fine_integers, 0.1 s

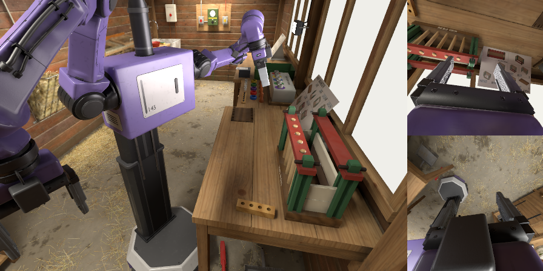R 366 -459 328, 0 0 -100, 0 -100 0, 94. L 344 350 371, 29 16 -94, -48 88 0, 94. Base. Camera 710 -461 638, -55 64 -53, 76 65 -2
36618,-45934,32812,31411,13,13,9400,34368,35006,37081,-7008,27188,1203,9357,0,0,0

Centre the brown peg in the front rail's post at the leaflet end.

done
